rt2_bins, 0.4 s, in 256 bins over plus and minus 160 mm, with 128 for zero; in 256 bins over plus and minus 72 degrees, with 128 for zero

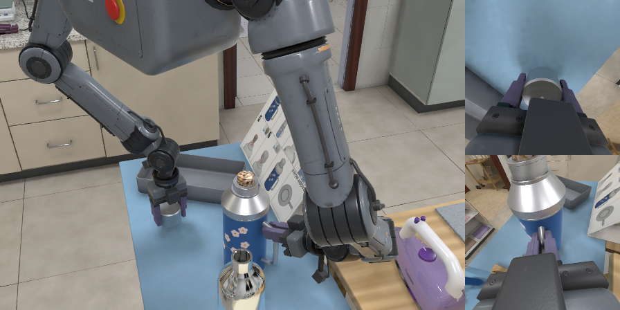R 202 -109 168, -8 90 -42, 100 9 0, 13. L 126 207 44, 0 0 -100, -98 20 0, 64. Base. Camera -444 -719 1030, 53 61 -59, 75 -66 -1

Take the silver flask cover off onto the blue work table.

0 128 128 128 128 128 128 255 128 128 122 128 128 127 108 128 128 128
